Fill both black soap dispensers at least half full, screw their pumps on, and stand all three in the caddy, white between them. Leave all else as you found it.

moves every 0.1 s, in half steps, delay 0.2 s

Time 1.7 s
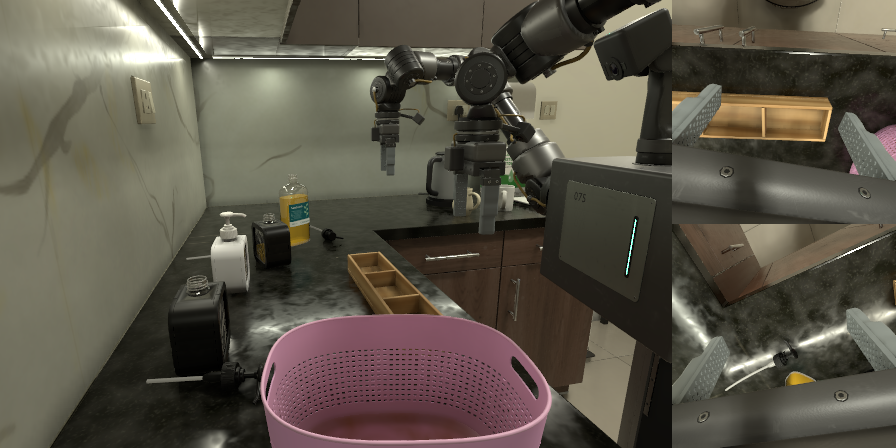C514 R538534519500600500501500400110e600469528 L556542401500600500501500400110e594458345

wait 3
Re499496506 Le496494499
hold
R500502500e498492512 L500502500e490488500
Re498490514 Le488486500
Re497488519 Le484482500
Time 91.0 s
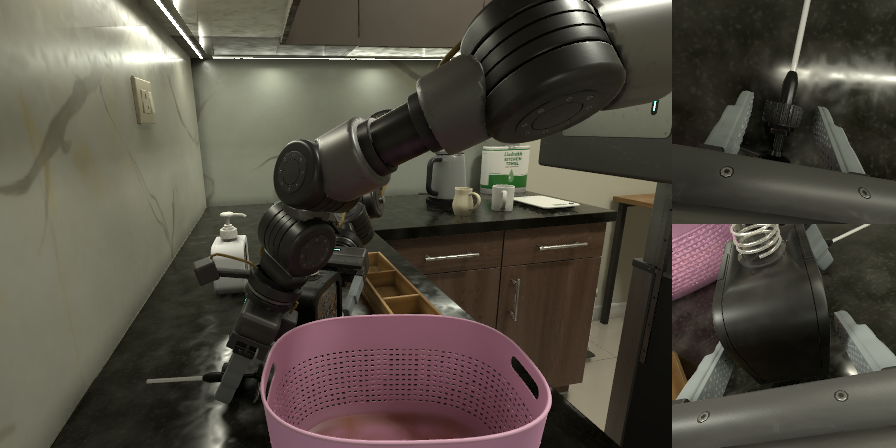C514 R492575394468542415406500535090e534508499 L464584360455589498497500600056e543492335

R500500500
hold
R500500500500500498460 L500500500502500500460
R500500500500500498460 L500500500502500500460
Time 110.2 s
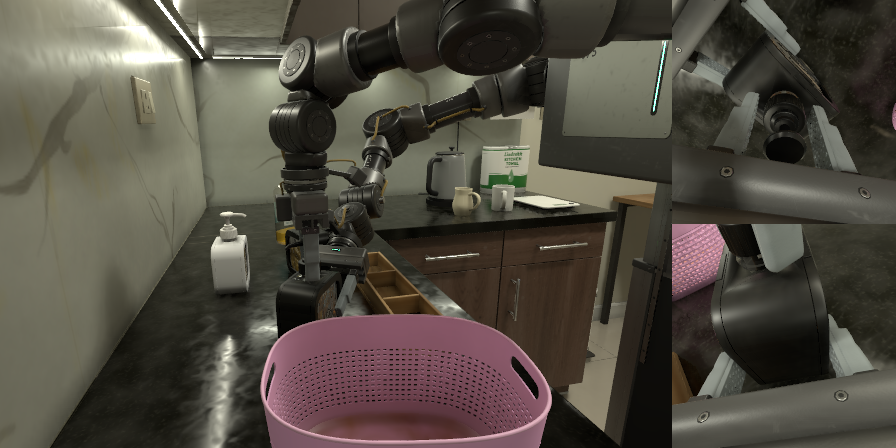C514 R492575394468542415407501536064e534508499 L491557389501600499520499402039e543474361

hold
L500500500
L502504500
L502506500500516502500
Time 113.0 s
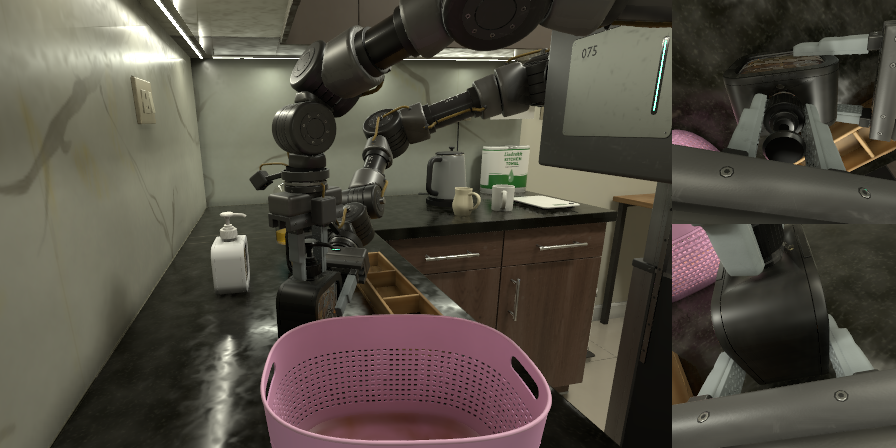C514 R492575394468542415407501536064e534508499 L490558389500600500573500568033e543468360

L500500500500594500500e500502502
L500500500500580500500
L500500500500570500500
L502500500500564500500
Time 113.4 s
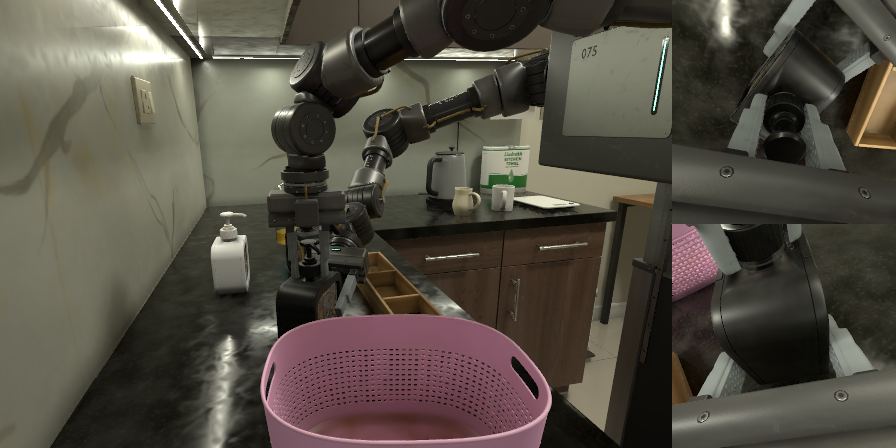C514 R492575394468542415407501536064e534508499 L490558389500600500600500501033e543468360

L502500500500554500500
L502500500500546500500
L502498500500536500500
L502498502500528500500
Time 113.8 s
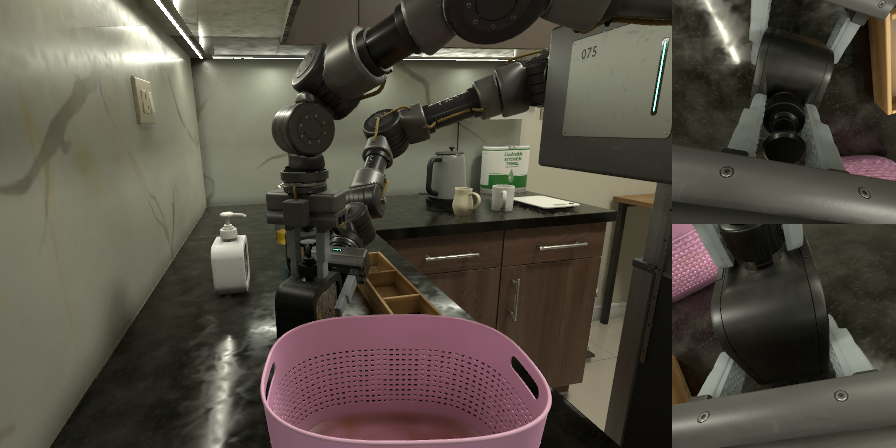C514 R492575394466542416407500538064e534508499 L490558389500600500592500461033e544466361

L504498502
hold
hold
hold
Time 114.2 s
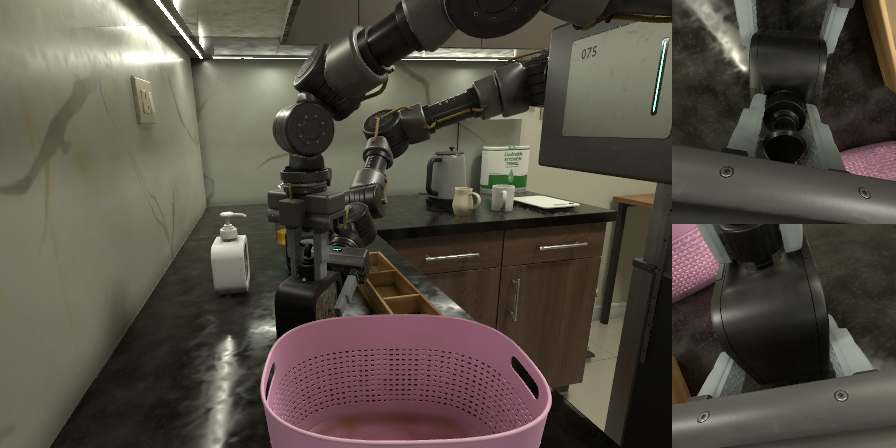C514 R492575394465542416408500538064e534508499 L490558389500600500585500448033e544465361

hold
hold
hold
hold
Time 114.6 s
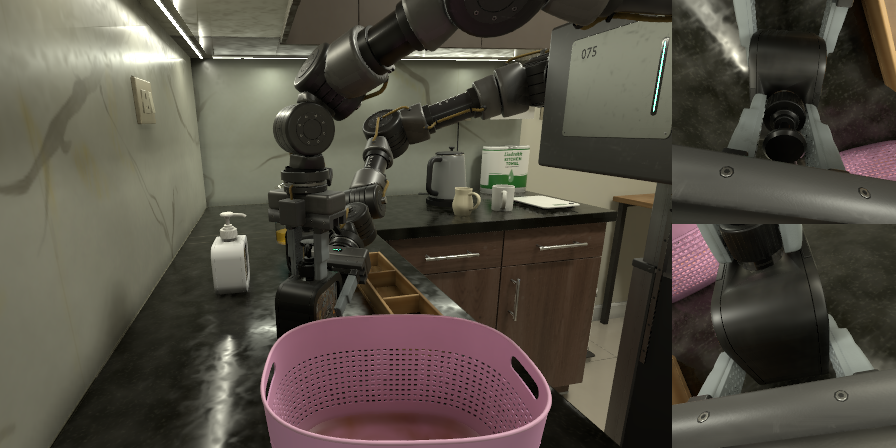C514 R492575394466542416408500538064e534508499 L490558389500600500585500448033e544465361

R502500498500494500526
hold
hold
hold
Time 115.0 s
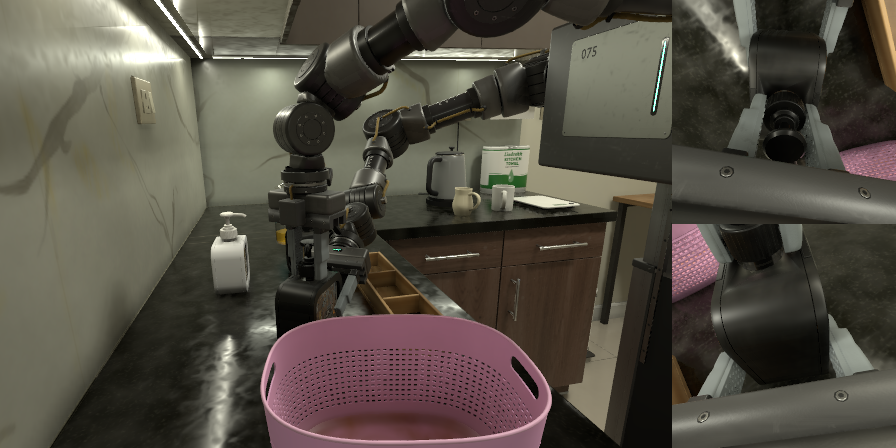C514 R492575394466542416408500538064e534508499 L490558389500600500585500447033e544465361

hold
hold
R503498506
R508492523
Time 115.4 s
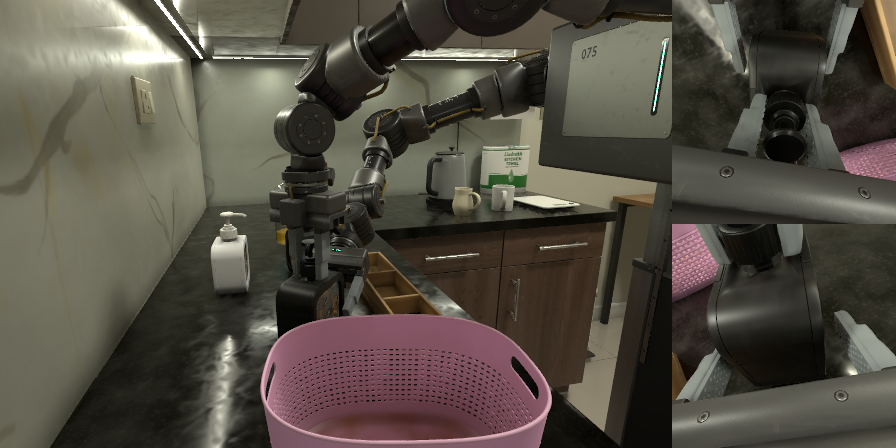C514 R492575393468542415407500536090e534508499 L491558389500600500583500445033e544464361

R514482543502502498500
R520470564509506491500 L500492500
R519460573517510484500 L502482500
R514452571526516476500 L504468500500498500500
